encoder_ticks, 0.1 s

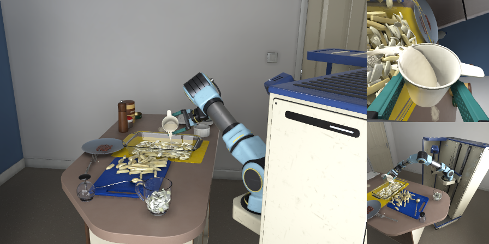R joints 89 56 -46 85 112 79 -7, 24 -858 1062, 54 -73 -42, -9 -54 83, 70. Torso joints 705. Camera 968 529 1618, -57 -76 -30, -80 60 0
3058,2683,1528,3015,3319,2950,1971,70,705

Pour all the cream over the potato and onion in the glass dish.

3051,2685,1525,3013,3321,2947,1936,68,705
